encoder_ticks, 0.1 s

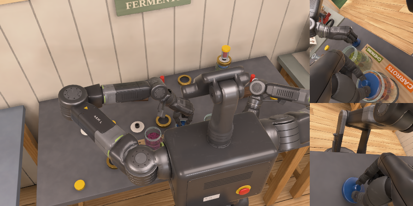R joints 50 72 -69 117 107 -86 -103, 244 -287 29, -1 0 -100, -79 61 0, 6, tips 15 27 125, 16 54 126, 6 43 74, -10 40 66, -21 39 59. L joints 100 36 -102 123 106 -45 -26, 291 4 152, 1 0 -100, 26 97 0, 4, tips 16 -31 124, 16 -56 126, 7 -45 62, -10 -43 55, -22 -42 51. Torso joints 304. Base. Camera -426 250 1134, 65 -12 -75, -23 -97 -5
2619,2871,1262,3376,3269,1070,875,6,15,27,125,16,54,126,6,43,74,-10,40,66,-21,39,59,3184,2457,885,3453,3257,1532,1757,4,16,-31,124,16,-56,126,7,-45,62,-10,-43,55,-22,-42,51,304,0,0,2048

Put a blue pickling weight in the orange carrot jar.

2619,2871,1262,3376,3268,1071,875,0,17,45,120,19,40,120,6,43,71,-10,40,63,-21,39,57,3176,2457,878,3453,3244,1539,1758,0,18,-46,120,18,-42,120,7,-45,62,-10,-44,55,-21,-42,51,304,0,0,2048
